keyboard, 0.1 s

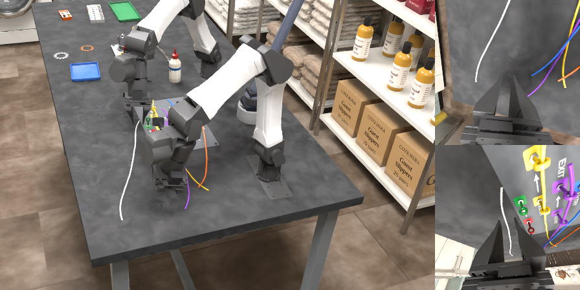R -189 901 1331, 3 95 -32, 99 1 13, 27. L -101 867 1031, -30 94 15, 92 25 30, 19. Camera 940, 4 59 81, 100 -6 0

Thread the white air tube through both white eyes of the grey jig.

L> d4 r1 s10
